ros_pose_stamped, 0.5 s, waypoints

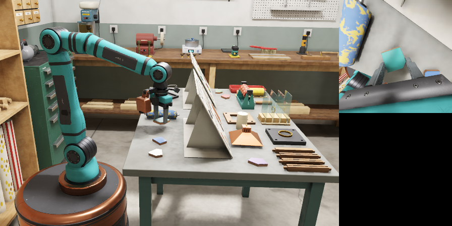R 429 -273 51, 0 0 -100, 37 -93 0, 56. Base. Camera 1 -1573 600, 32 88 -36, 94 -34 2
pose: {position: {x: 0.4295, y: -0.2730, z: 0.0510}, orientation: {x: 0.982, y: 0.190, z: 0.000, w: 0.001}}
gripper: {position: 0.0556}
base: {forward: 0.0000, left: 0.0000, turn_left: 0.000}

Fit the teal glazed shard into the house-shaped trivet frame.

pose: {position: {x: 0.4215, y: -0.2180, z: 0.1136}, orientation: {x: 0.886, y: 0.464, z: 0.000, w: -0.001}}
gripper: {position: 0.0430}
